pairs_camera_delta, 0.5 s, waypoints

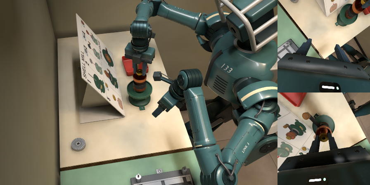R 4 -88 1311, 0 69 73, 94 25 -23, 28. L 86 49 1135, -33 43 84, 61 -58 54, 78. Base. Camera 1894, 0 -68 -73

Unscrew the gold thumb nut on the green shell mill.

R: position x=+0 y=+0 z=+0 rotation rx=+0.1 ry=+6.7 rz=+7.6 grip=+15 | L: position x=+0 y=+0 z=+0 | base forward=+0 left=+0 turn_left=+0.0
